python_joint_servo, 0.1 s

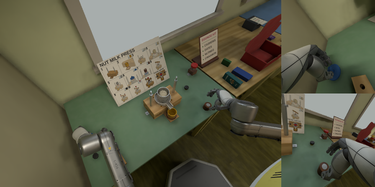R joints -5 28 -50 124 -33 -87 96, 436 -195 79, 28 10 -95, 76 -63 16, 68, tips 12 9 134, 26 93 135, 7 93 136, -11 43 71. L joints 7 23 2 89 0 -56 32, 609 516 38, 14 7 -99, -88 -45 -15, 24, tips 15 -29 134, 26 -69 135, 7 -70 135, -11 -43 72. Torso joints 888. Base. Camera 238 307 789, 53 -20 -83, -46 -89 -7
right.servo_j([-0.084, 0.483, -0.877, 2.159, -0.584, -1.526, 1.676])
right.gripper.move(0.068)
right.move_thumb(0.012, 0.009, 0.134)
right.move_index(0.026, 0.093, 0.135)
right.move_middle(0.007, 0.093, 0.136)
right.move_ring(-0.011, 0.043, 0.071)
left.servo_j([0.116, 0.408, 0.041, 1.552, 0.007, -0.970, 0.567])
left.gripper.move(0.024)
left.move_thumb(0.015, -0.029, 0.134)
left.move_index(0.026, -0.069, 0.135)
left.move_middle(0.007, -0.070, 0.135)
left.move_ring(-0.011, -0.043, 0.072)
torso.move(0.888)
base.move(0.000, 0.000, 0.000)

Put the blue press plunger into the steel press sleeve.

left.servo_j([0.115, 0.404, 0.041, 1.539, 0.001, -0.954, 0.569])
left.gripper.move(0.018)
left.move_thumb(0.016, -0.032, 0.134)
left.move_index(0.026, -0.065, 0.135)
left.move_middle(0.007, -0.065, 0.135)
